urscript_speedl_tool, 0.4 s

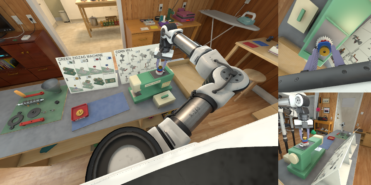R 152 417 544, 0 100 1, -96 0 29, 35. Base. Camera 672, 0 80 60, 100 0 0

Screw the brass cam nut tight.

speedl(in_tool([0.000, 0.000, 0.000, -0.01, 0.02, -2.07]), a=5)
rq_move(173)
set_base([0.000, 0.000, 0.000])
